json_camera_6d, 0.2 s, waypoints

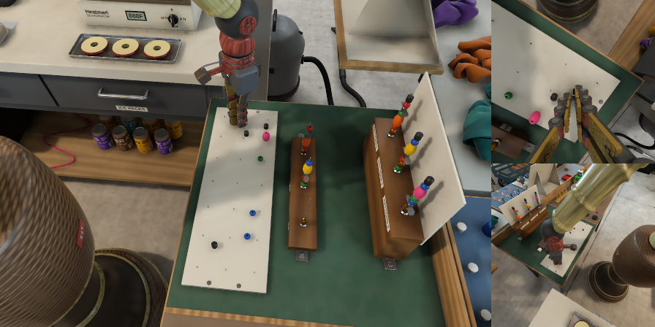R -14 -110 856, 1 57 82, -46 -72 51, 6. Camera 665, -1 -57 -82
{"arm": {"position": [-0.014, -0.110, 0.856], "rotation": [-0.886, 0.384, -0.261, -0.464, -0.723, 0.512], "gripper": 0.006}}

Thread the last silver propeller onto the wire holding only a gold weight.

{"arm": {"position": [-0.014, -0.116, 0.847], "rotation": [-0.884, 0.386, -0.263, -0.468, -0.721, 0.511], "gripper": 0.000}}
